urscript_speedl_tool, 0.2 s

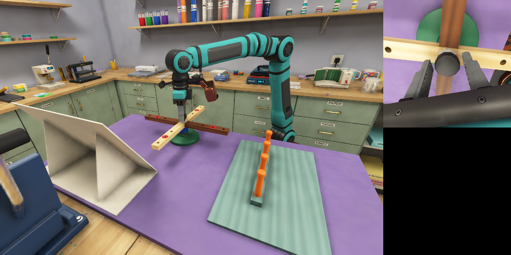R -54 325 727, 0 100 -1, 12 1 99, 46. Camera 440, -2 47 88, 100 5 0

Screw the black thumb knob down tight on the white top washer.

speedl(in_tool([0.001, -0.001, 0.002, -0.03, -0.01, -0.90]), a=5)
rq_move(148)
